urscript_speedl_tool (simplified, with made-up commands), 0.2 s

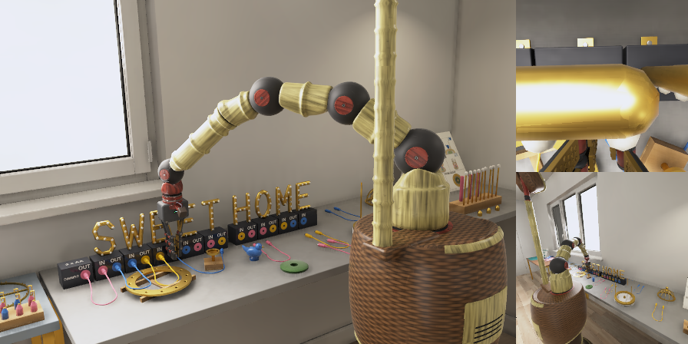R -296 625 1573, -3 100 5, 84 0 55, 10. Base. Camera 671, -1 22 97, 100 3 0

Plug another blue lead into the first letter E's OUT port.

speedl(in_tool([0.000, -0.002, 0.000, 0.01, -0.01, 0.03]), a=5)
rq_move(212)
set_base([0.000, 0.000, 0.00])
